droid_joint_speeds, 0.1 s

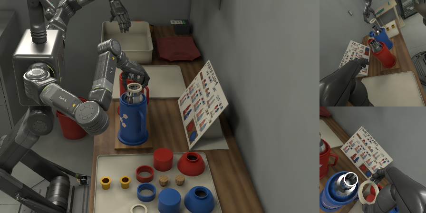R joints 89 50 -57 128 74 -96 56, 400 -154 340, 2 0 -100, 96 27 2, 59, tips 15 8 124, 24 82 126, 6 82 125, -10 43 56, -22 42 51. L joints 147 89 -115 101 126 -94 -42, 325 405 371, 0 0 -100, -42 91 0, 96, tips 15 30 112, 21 -123 113, 4 -123 114, -12 -124 110, -29 -119 90. Torso joints 318. Base. Camera 341 -1526 1181, 10 82 -57, 99 -10 4

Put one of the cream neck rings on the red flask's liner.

[0.19, -0.72, -0.13, -0.22, -0.09, -0.16, 0.28, 0.54, 0.000, 0.000, 0.000, 0.000, 0.000, 0.000, 0.000, 0.000, 0.000, 0.000, 0.000, 0.000, 0.000, 0.000, 0.000, 0.00, 0.00, 0.00, 0.00, 0.00, 0.00, 0.00, 0.00, 0.000, 0.000, 0.000, 0.000, 0.000, 0.000, 0.000, 0.000, 0.000, 0.000, 0.000, 0.000, 0.000, 0.000, 0.000, 0.001, 0.000, 0.000, 0.00]
